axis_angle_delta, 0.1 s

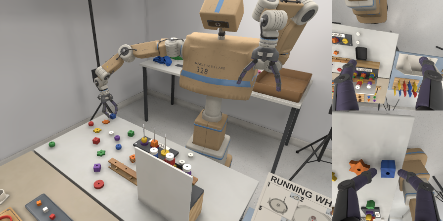R 230 -637 832, 5 31 -95, -98 17 0, 42, tips 0 -30 146, 0 29 146. L 376 249 1284, 3 0 -100, -1 100 0, 126, tips 0 75 146, 0 -74 147. Base. Camera 1281 289 1630, -78 -38 -49, -44 90 1

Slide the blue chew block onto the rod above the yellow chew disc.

right position: 0.0 0.0 -1.0; rotation: -0.41 -0.91 -0.10 0.2; gripper: 4.3; thumb: 0.0 0.0 0.0; index: 0.0 0.0 0.0
left position: 0.0 0.0 0.0; rotation: 0.52 -0.85 0.00 0.1
base: 0.0 0.0 0.0
